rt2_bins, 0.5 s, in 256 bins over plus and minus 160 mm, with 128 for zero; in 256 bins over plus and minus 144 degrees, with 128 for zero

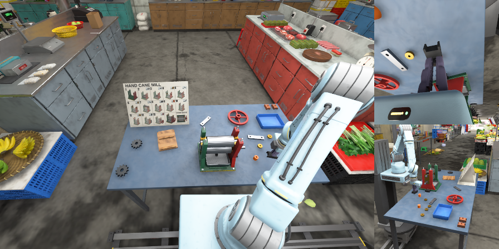R 394 -287 99, 0 0 -100, -98 22 0, 7. Base. Head 0 49. Camera 18 184 779, 65 0 -76, 0 -100 0

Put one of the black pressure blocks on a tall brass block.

0 137 184 210 128 128 102 255 128 128 128 128 128
